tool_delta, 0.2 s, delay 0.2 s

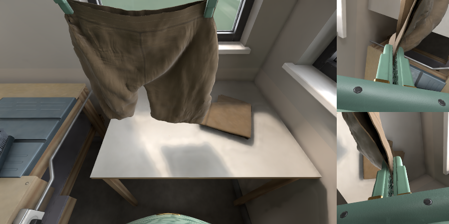R 102 82 428, 1 90 43, 1 -43 90, 4. L -252 74 424, -2 89 45, -1 45 -89, 4. Base. Head 0 48. Camera 616, 0 74 67, 100 0 0

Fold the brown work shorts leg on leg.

R499510483501500500502 L498491484499500500496 B501500500 E500500
